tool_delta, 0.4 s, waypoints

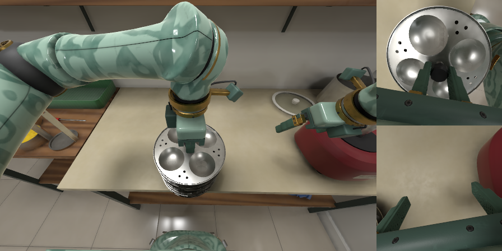R 328 287 229, 1 93 38, 100 0 -1, 110. L 4 270 172, 1 100 0, 5 0 -100, 29. Base. Camera 468, 0 76 64, 100 0 0

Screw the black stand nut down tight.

R500500500500500500501 L500500503500500510471 B500500500
